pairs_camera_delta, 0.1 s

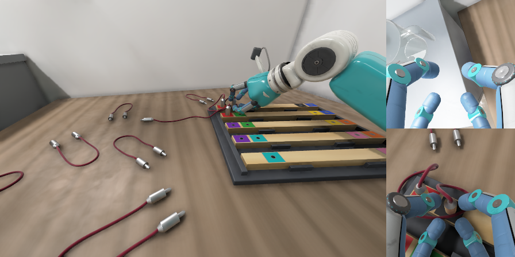R 136 -80 424, -40 19 89, 83 50 26, 24, tips 0 -22 123, 20 0 122, 0 16 121, -17 0 122. L -479 -338 110, -26 44 86, 83 -36 43, 35, tips 0 24 123, 24 0 123, 0 -24 123, -24 0 123. Base. Head -3 32. Camera 200, 0 -85 -52

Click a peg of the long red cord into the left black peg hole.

R: position x=+1 y=+0 z=-3 rotation rx=-0.1 ry=+0.0 rz=+0.0 grip=+14 thumb thumb_x=+0 thumb_y=-4 thumb_z=+0 index index_x=+5 index_y=+0 index_z=+1 middle middle_x=+0 middle_y=+9 middle_z=+2 ring ring_x=-9 ring_y=+0 ring_z=+2 | L: position x=+0 y=+0 z=+0 grip=-1 thumb thumb_x=+0 thumb_y=+0 thumb_z=+0 index index_x=+0 index_y=+0 index_z=+0 middle middle_x=+0 middle_y=+0 middle_z=+1 ring ring_x=+0 ring_y=+0 ring_z=+0 | base forward=+0 left=+0 turn_left=+0.0
